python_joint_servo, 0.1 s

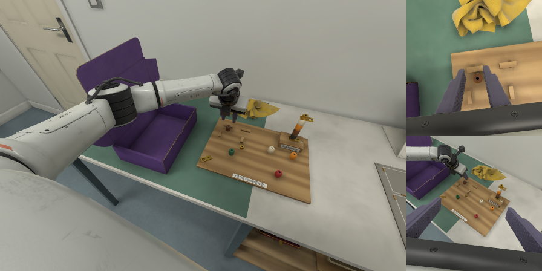R joints 72 62 -20 134 -82 89 35, 397 -168 428, 57 52 -64, 61 -78 -9, 128. L joints 72 25 -78 67 -128 70 51, 680 186 76, 45 6 -89, 11 -99 -1, 35. Torso joints 387. Base. Head 27 47. Camera 141 36 556, 61 31 -73, 45 -89 0
right.servo_j([1.251, 1.077, -0.357, 2.336, -1.435, 1.556, 0.603])
right.gripper.move(0.128)
left.servo_j([1.254, 0.435, -1.357, 1.178, -2.230, 1.227, 0.898])
left.gripper.move(0.035)
torso.move(0.387)
base.move(0.000, 0.000, 0.000)
head.move(0.470, 0.820)

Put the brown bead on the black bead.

right.servo_j([1.250, 1.078, -0.357, 2.336, -1.435, 1.555, 0.603])
left.servo_j([1.237, 0.440, -1.358, 1.172, -2.228, 1.191, 0.874])
head.move(0.468, 0.820)
